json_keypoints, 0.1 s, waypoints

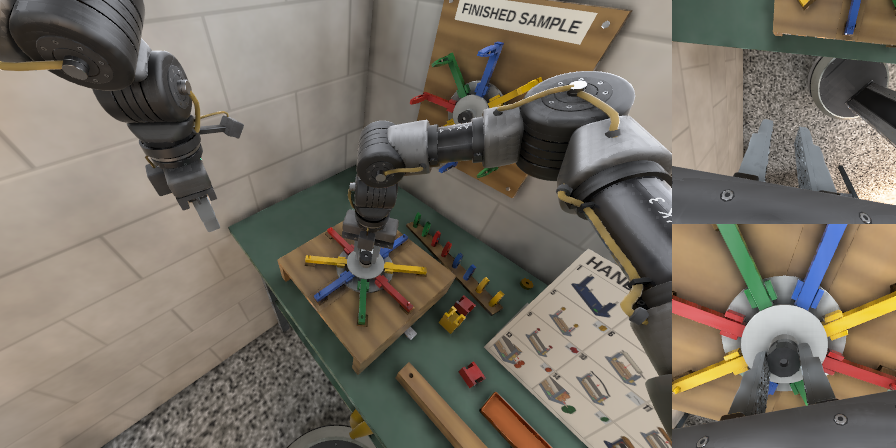R 517 -73 135, 0 0 -100, -30 -95 0, 29. L 449 213 336, 0 0 -100, -86 -51 0, 24. Base. Head 0 47. Camera 129 0 665, 68 0 -73, 0 -100 0
{"right": {"points": [517.7, -73.0, 255.4, 524.7, -49.6, 135.4, 510.2, -96.1, 135.4]}, "left": {"points": [449.5, 213.4, 456.4, 430.7, 202.1, 336.4, 468.1, 224.6, 336.4]}, "base": [0.0, 0.0, 0.000], "head": [-0.001, 0.822]}

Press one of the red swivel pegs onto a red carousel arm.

{"right": {"points": [518.1, -73.2, 252.8, 526.6, -67.8, 132.8, 509.4, -78.0, 132.8]}, "left": {"points": [451.0, 212.5, 456.4, 432.0, 201.7, 336.5, 469.5, 224.0, 336.4]}, "base": [-0.1, 0.0, 0.000], "head": [0.004, 0.821]}
